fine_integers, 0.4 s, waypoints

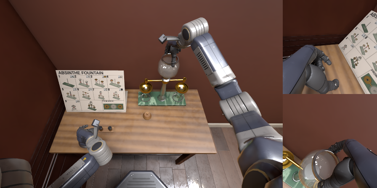R 659 -150 389, 0 0 -100, 99 16 0, 84, tips 15 -1 125, 24 99 126, 6 98 126, -10 40 61, -21 40 55. L 372 262 175, 71 0 -71, 0 -100 0, 26, tips 15 -18 124, 15 -75 126, 6 -44 74, -10 -40 66, -22 -39 60. Base. Head 0 54. Camera 107 -1 834, 59 0 -81, 0 -100 0
65911,-14975,38922,20392,23876,14,8421,1451,-83,12525,2377,9883,12623,617,9794,12558,-1005,3992,6112,-2110,4006,5503,37233,26210,17531,29001,-9,11968,2606,1537,-1820,12408,1506,-7491,12565,619,-4362,7434,-1004,-4040,6582,-2153,-3903,5951,0,0,0,20,9415

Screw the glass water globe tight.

65984,-14774,38941,28657,12908,53,6912,1603,1046,12642,2303,9372,12723,617,9093,12558,-1001,4082,5727,-2133,4087,5238,37238,26271,17503,28999,-9,11966,2579,1546,-1816,12409,1497,-7495,12562,659,-4381,7362,-1010,-4035,6582,-2128,-3904,5964,2,-4,0,45,9407
